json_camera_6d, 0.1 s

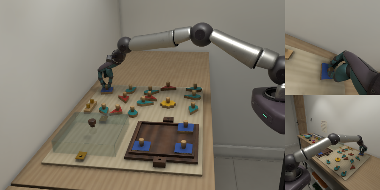R -177 -51 1576, 4 92 40, -88 -16 44, 10, tips 15 34 125, 24 58 126, 7 59 126, -10 40 63, -21 40 57. Base. Camera 626, -4 -92 -40
{"arm": {"position": [-0.177, -0.051, 1.576], "rotation": [-0.467, 0.370, -0.803, -0.883, -0.159, 0.441], "gripper": 0.010, "thumb": [0.015, 0.034, 0.125], "index": [0.024, 0.058, 0.126], "middle": [0.007, 0.059, 0.126], "ring": [-0.010, 0.040, 0.063], "little": [-0.021, 0.040, 0.057]}, "base": [0.000, 0.000, 0.000]}

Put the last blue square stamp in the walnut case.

{"arm": {"position": [-0.172, -0.075, 1.550], "rotation": [-0.471, 0.370, -0.801, -0.881, -0.160, 0.445], "gripper": 0.000, "thumb": [0.016, 0.043, 0.122], "index": [0.023, 0.052, 0.125], "middle": [0.006, 0.055, 0.124], "ring": [-0.010, 0.040, 0.060], "little": [-0.021, 0.040, 0.056]}, "base": [0.000, 0.000, 0.000]}
